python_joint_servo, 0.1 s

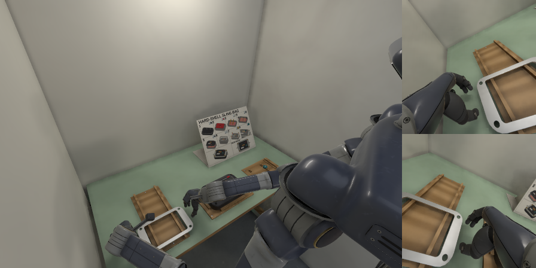R joints -36 47 -44 41 -4 -62 88, 499 216 851, 1 21 -98, 99 -15 -2, 46, tips 15 16 124, 24 77 126, 6 78 126, -10 41 66, -21 39 59. L joints 74 40 -59 59 60 -55 -26, 504 474 851, 0 -21 -98, -99 -11 2, 46, tips 15 -16 124, 24 -77 125, 7 -78 125, -10 -40 66, -21 -39 60. Torso joints 687. Base. Camera 4 522 1623, 69 -49 -53, -57 -82 3
right.servo_j([-0.629, 0.817, -0.771, 0.711, -0.069, -1.077, 1.542])
right.gripper.move(0.046)
right.move_thumb(0.015, 0.016, 0.124)
right.move_index(0.024, 0.077, 0.126)
right.move_middle(0.006, 0.078, 0.126)
right.move_ring(-0.010, 0.041, 0.066)
right.move_little(-0.021, 0.039, 0.059)
left.servo_j([1.297, 0.699, -1.029, 1.032, 1.040, -0.957, -0.446])
left.gripper.move(0.046)
left.move_thumb(0.015, -0.016, 0.124)
left.move_index(0.024, -0.077, 0.125)
left.move_middle(0.007, -0.078, 0.125)
left.move_ring(-0.010, -0.040, 0.066)
left.move_little(-0.021, -0.039, 0.060)
torso.move(0.687)
base.move(0.000, 0.000, 0.000)

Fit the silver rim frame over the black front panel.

right.servo_j([-0.622, 0.812, -0.772, 0.722, -0.070, -1.080, 1.538])
right.move_ring(-0.010, 0.041, 0.065)
left.servo_j([1.298, 0.695, -1.031, 1.039, 1.035, -0.957, -0.441])
left.move_middle(0.006, -0.078, 0.125)
